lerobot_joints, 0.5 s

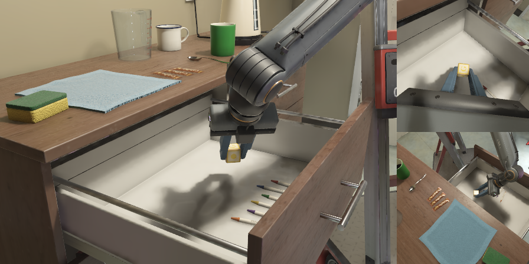R joints 71 54 67 -34 79 128, 193 -688 70, -61 6 -79, 10 99 -1, 33. Torso joints 391. Camera 970 -927 447, -91 19 -37, 21 98 -1
{"j1.pos": 70.5, "j2.pos": 54.5, "j3.pos": 66.6, "j4.pos": -34.4, "j5.pos": 79.2, "j6.pos": 128.4, "grip.pos": 26, "t1.pos": 391.2}

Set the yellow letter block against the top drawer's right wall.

{"j1.pos": 74.8, "j2.pos": 53.1, "j3.pos": 70.3, "j4.pos": -26.6, "j5.pos": 85.1, "j6.pos": 142.6, "grip.pos": 18, "t1.pos": 391.2}
